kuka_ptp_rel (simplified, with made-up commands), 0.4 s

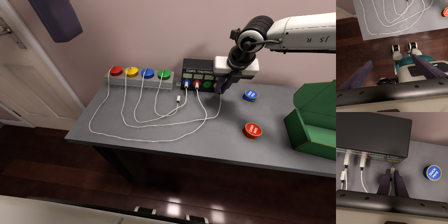R joints 113 27 -120 87 -85 62 -121, 598 -151 55, 34 0 -94, 0 -100 0, 14. L joints 165 38 -107 99 -28 111 -116, 251 174 386, 0 0 -100, 0 -100 0, 128. Torso joints 292. Camera 147 10 417, 64 8 -77, 13 -99 0

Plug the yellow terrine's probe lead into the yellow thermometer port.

R: PTP_REL {A1 -0.39, A2 -0.44, A3 0.19, A4 -1.21, A5 0.28, A6 0.07, A7 -0.74}
R: GRIP(0.3)
